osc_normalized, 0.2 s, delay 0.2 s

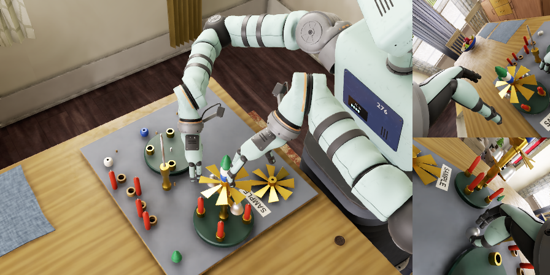R 488 -188 41, 0 0 -100, 50 87 0, 27, tips 13 19 104, 20 59 105, 5 59 105. L 468 16 273, 0 0 -100, -100 0 0, 81, tips 13 10 103, 18 -89 104, 3 -90 105. Camera 827 470 1049, -32 -56 -76, -87 49 0

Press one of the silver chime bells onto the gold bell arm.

[0.000, -0.001, -0.004, 0.000, 0.000, 0.000, 0.84, 0.000, 0.000, 0.000, 0.000, -0.008, 0.000, 0.000, -0.002, 0.001, 0.000, 0.000, 0.000, 0.000, 0.000, 0.000, -1.00, 0.000, 0.000, 0.000, 0.000, 0.000, 0.000, 0.000, 0.000, 0.000]
